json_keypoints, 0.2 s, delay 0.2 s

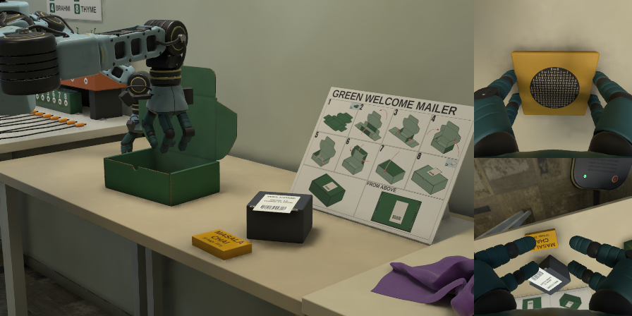R 330 -363 199, 0 0 -100, -9 100 0, 36, tips 19 -26 110, 19 26 110, -19 26 111, -19 -26 110. L 471 385 14, 2 -1 -100, -77 64 -2, 95, tips 19 57 131, 19 -54 133, -19 -53 133, -19 58 132. Base. Camera -58 -1722 524, 35 91 -23, 93 -37 -1
{"right": {"points": [329.6, -363.0, 319.3, 332.6, -390.5, 199.3, 327.7, -334.9, 199.4], "thumb": [18.6, -26.1, 110.4], "index": [18.6, 25.9, 110.2], "middle": [-18.6, 26.3, 111.0], "ring": [-18.6, -25.9, 110.2]}, "left": {"points": [468.6, 385.2, 134.0, 426.4, 421.3, 13.1, 514.7, 347.9, 14.9], "thumb": [18.5, 57.4, 131.4], "index": [18.6, -53.6, 133.2], "middle": [-18.6, -53.3, 133.5], "ring": [-18.6, 58.4, 132.0]}, "base": [0.0, 0.0, 0.000]}

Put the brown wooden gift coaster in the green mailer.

{"right": {"points": [332.0, -360.5, 319.8, 334.7, -388.2, 199.8, 329.8, -332.8, 199.8], "thumb": [18.6, -27.0, 109.8], "index": [18.6, 26.0, 110.1], "middle": [-18.6, 26.4, 111.0], "ring": [-18.6, -26.4, 110.1]}, "left": {"points": [432.9, 370.8, 198.9, 405.1, 408.5, 77.7, 464.8, 328.5, 80.2], "thumb": [18.5, 41.0, 133.6], "index": [18.6, -30.7, 134.5], "middle": [-18.6, -31.2, 134.7], "ring": [-18.6, 32.0, 134.8]}, "base": [0.2, 0.0, 0.000]}
